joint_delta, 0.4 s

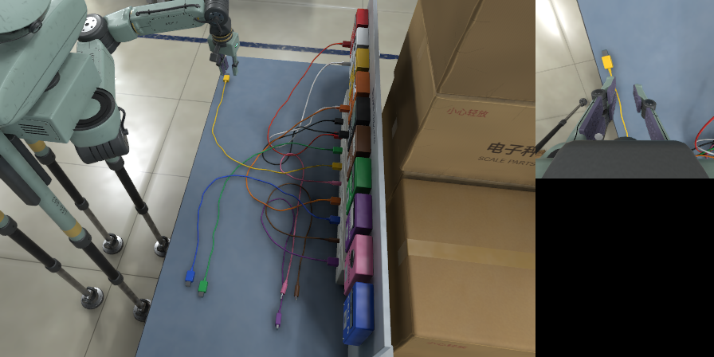R joints -117 95 78 108 -90 -96 -69, 450 456 98, 4 16 -99, 98 -21 0, 28. Torso joints 616. Base. Camera 718 -568 975, -7 56 -82, 99 13 0

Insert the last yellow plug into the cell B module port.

R476470552469553528442499 T501 B500500500
